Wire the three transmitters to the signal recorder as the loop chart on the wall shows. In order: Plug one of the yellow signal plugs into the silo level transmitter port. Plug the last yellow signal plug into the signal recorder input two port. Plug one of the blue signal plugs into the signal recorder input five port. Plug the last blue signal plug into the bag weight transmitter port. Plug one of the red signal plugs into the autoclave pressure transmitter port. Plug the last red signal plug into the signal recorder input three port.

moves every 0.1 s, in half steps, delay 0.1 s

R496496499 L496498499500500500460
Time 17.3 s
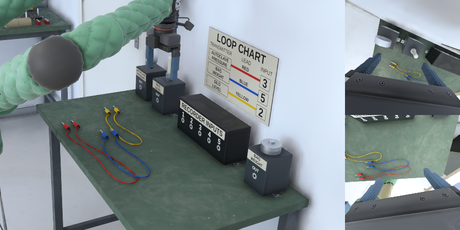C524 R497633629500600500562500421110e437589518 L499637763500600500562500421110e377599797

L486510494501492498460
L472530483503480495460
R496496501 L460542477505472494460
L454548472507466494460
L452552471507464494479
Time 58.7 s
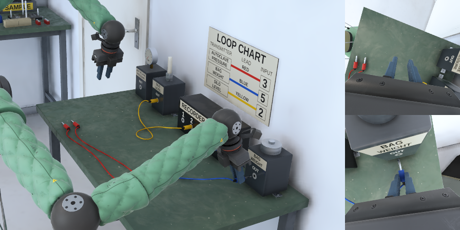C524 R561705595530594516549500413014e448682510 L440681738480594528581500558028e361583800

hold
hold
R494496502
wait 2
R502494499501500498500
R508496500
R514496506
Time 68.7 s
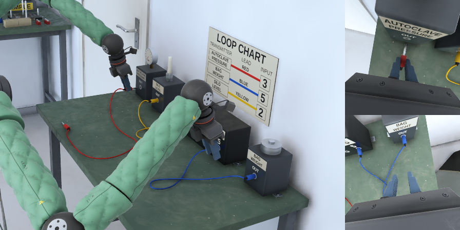C524 R539681589531594518549500413028e441698511 L464705768529594516549500413013e347606822

hold
L498498501
hold
hold
L501498504501502498500
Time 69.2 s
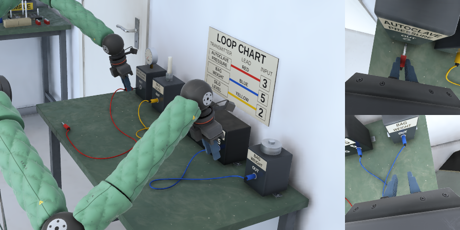C524 R539681589531594518549500413028e441697511 L464705769529594516549500413013e347606822

L507498508
L514496512501500498500
L519496513
L524498516
L528498517e524510491
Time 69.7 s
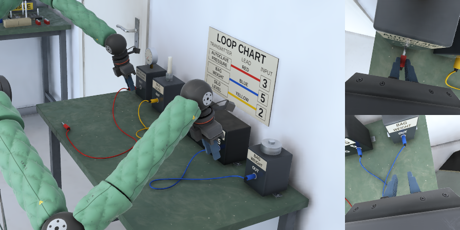C524 R539681589531594518549500413028e441697511 L469705772531594517548500412014e349608822

L528496517e526506488
L528496517
L525496515
L516498510
hold
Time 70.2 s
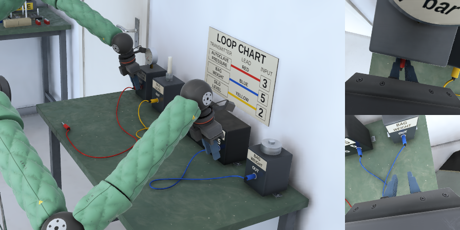C524 R539681589531594518549500413028e441697511 L473705774529594517548501412014e352608820

hold
L501498504
L496498499
hold
L495496497
hold
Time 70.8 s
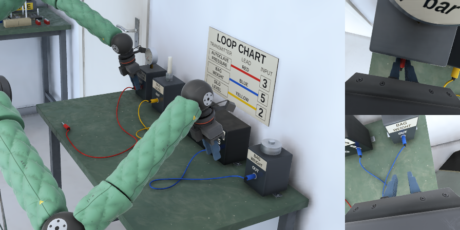C524 R539681590531594518549500413028e441697511 L473705774530594517548500413013e351608820

hold
L495498497499500498514
hold
hold
hold
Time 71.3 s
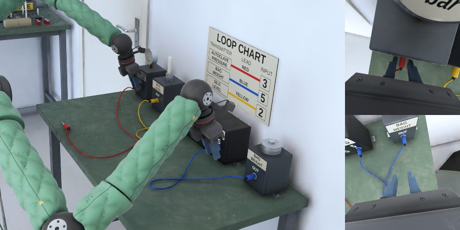C524 R539681589531594518549500413028e441698511 L473705774531594517548500413027e351608821

L496486499
L493468498
L484454488500496500500
L470446471500490500500
L460454458500480500500e506464479
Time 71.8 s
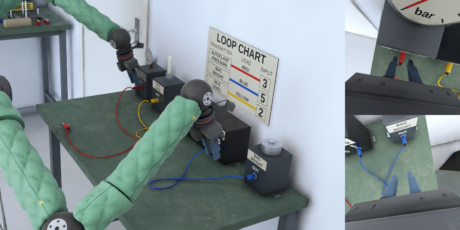C524 R539681590531594518549500413028e441698511 L471698772530594518550500414027e349605820

L455476447500470500500e519464473
L453492441500464500500
L455498440500462500500
L453500441500462500500
L451500440500462500500e537478464
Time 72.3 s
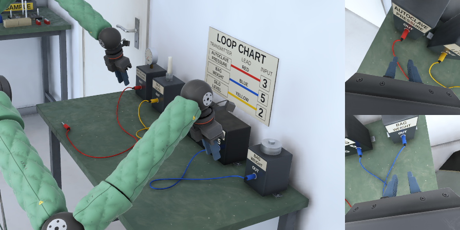C524 R539681589531594518549500413028e441697511 L458694755523593527577500436027e353594813

L450500438500462500500e538478461
L452498437501462502500e541482463
L452498439498462501500e541486463
L452500439498462501500e539488463
L451500440500462500500e540490461
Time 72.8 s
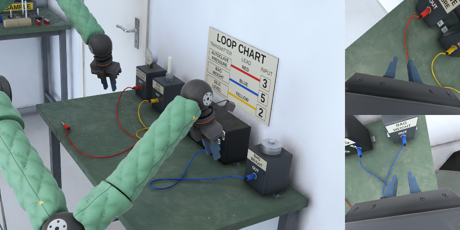C524 R539681589531594518549500413028e441697511 L446694739513594533593500464027e359588805

L450498438500462500500e540490461
L452498439498462501500e538490461
L452500439498464501500e538492459
L452500439500464500500e538494459
L452498437500462500500e540494459
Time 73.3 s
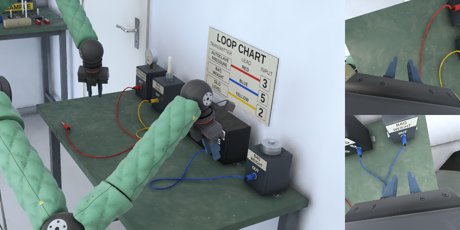C524 R539681589531594518549500413028e441697511 L433695722500594535600500500027e367583795

L452498437498462501500e537494457
L452500437498462501500
L451502435500462500500
L451502435500462500500
L452510437498462501500e535500458
